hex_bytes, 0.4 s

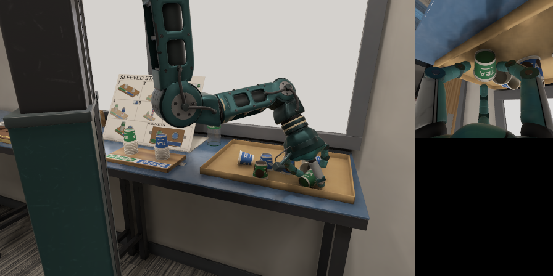R 288 315 651, 46 84 28, -9 -27 96, 56, tips 0 -37 152, 31 18 152, -32 18 152. Base. Camera 356, 0 31 95, 100 1 0

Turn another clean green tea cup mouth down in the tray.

7FA809828800800800B138008527FF7B67D77FD8487D8800800800800
